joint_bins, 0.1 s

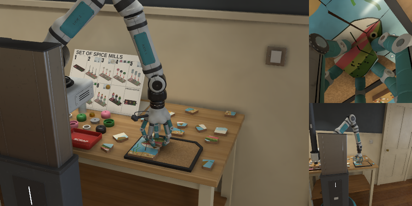R joints 67 34 128 0 18 -59, 212 -364 36, 0 -1 -100, 99 -15 0, 47, tips 0 -36 147, 36 -12 146, 15 20 147, -20 27 147, -36 -11 147. Torso joints 783. Base. Camera -1044 -850 781, 85 34 -40, 37 -93 -1

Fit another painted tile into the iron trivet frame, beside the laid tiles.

128 128 128 128 128 128 77 128 128 128 128 128 128 129 129 128 128 128 128 128 128 128 128 128 128 128
